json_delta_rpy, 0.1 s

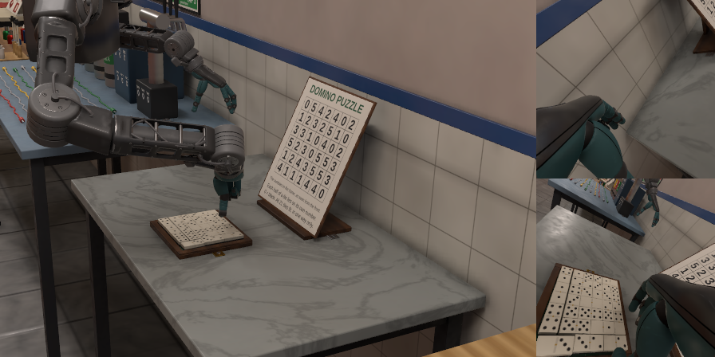R 402 -323 94, -2 6 -100, -3 100 6, 36, tips 15 12 112, 15 82 113, 6 44 74, -10 40 66. L 295 352 155, 0 0 -100, -100 0 0, 96, tips 15 12 123, 21 -106 124, 4 -106 125, -13 -107 122. Camera 586 -1941 755, -5 94 -34, 100 6 2

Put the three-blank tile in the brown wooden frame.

{"right": {"position": {"x": 10.2, "y": 4.5, "z": 7.1}, "rotation": {"roll": -1.1, "pitch": 0.0, "yaw": -4.5}, "grip": 0.38}, "left": {"position": {"x": 0.1, "y": 0.0, "z": 0.0}}}
